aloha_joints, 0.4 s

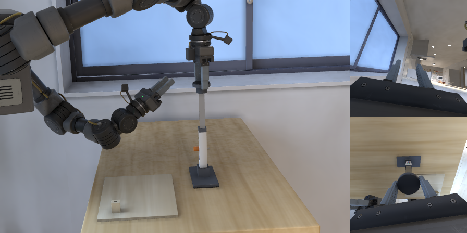R joints 115 7 -124 61 -75 36 149, 643 -167 1063, 0 0 -100, -12 -99 0, 55. L joints 32 6 -69 83 72 6 -168, 627 76 1034, 82 3 58, 4 -100 0, 41. Torso joints 735. Base. Camera -36 -1617 1367, 36 90 -25, 92 -38 -3
[0.551, 0.101, -1.205, 1.443, 1.253, 0.102, -2.933, 0.37, 2.006, 0.115, -2.168, 1.071, -1.303, 0.632, 2.603, 0.50, 0.735, 0.000, 0.000, 0.000]

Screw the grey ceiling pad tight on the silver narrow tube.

[0.551, 0.102, -1.205, 1.444, 1.253, 0.102, -2.933, 0.37, 1.998, 0.118, -2.149, 1.063, -1.322, 0.618, 2.667, 0.60, 0.735, 0.000, 0.000, 0.000]
